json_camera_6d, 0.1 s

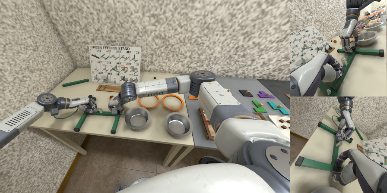R -168 95 622, 4 68 73, -92 -26 29, 37, tips 15 21 124, 24 73 125, 6 73 125, -10 40 65, -22 39 59. L -318 91 630, 41 65 64, -69 68 -24, 0, tips 15 -44 123, 24 -50 125, 6 -50 123, -10 -43 56, -22 -42 51. Base. Head -20 46. Camera 1404, 0 -69 -72
{"right": {"position": [-0.168, 0.095, 0.622], "rotation": [-0.390, 0.684, -0.617, -0.920, -0.262, 0.291], "gripper": 0.037, "thumb": [0.015, 0.021, 0.124], "index": [0.024, 0.073, 0.125], "middle": [0.006, 0.073, 0.125], "ring": [-0.010, 0.040, 0.065], "little": [-0.022, 0.039, 0.059]}, "left": {"position": [-0.318, 0.091, 0.630], "rotation": [0.592, 0.341, -0.731, -0.693, 0.678, -0.244], "gripper": 0.000, "thumb": [0.015, -0.044, 0.123], "index": [0.024, -0.050, 0.125], "middle": [0.006, -0.050, 0.123], "ring": [-0.010, -0.043, 0.056], "little": [-0.022, -0.042, 0.051]}, "base": [0.000, 0.000, 0.000], "head": [-0.346, 0.806]}

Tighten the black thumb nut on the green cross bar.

{"right": {"position": [-0.170, 0.094, 0.624], "rotation": [-0.062, 0.733, -0.678, -0.998, -0.024, 0.065], "gripper": 0.038, "thumb": [0.015, 0.020, 0.124], "index": [0.024, 0.074, 0.125], "middle": [0.006, 0.073, 0.125], "ring": [-0.010, 0.040, 0.066], "little": [-0.022, 0.039, 0.059]}, "left": {"position": [-0.320, 0.098, 0.636], "rotation": [0.593, 0.333, -0.733, -0.694, 0.674, -0.255], "gripper": 0.000, "thumb": [0.016, -0.053, 0.120], "index": [0.022, -0.044, 0.123], "middle": [0.006, -0.046, 0.123], "ring": [-0.010, -0.043, 0.056], "little": [-0.022, -0.042, 0.051]}, "base": [0.000, 0.000, 0.000], "head": [-0.345, 0.806]}
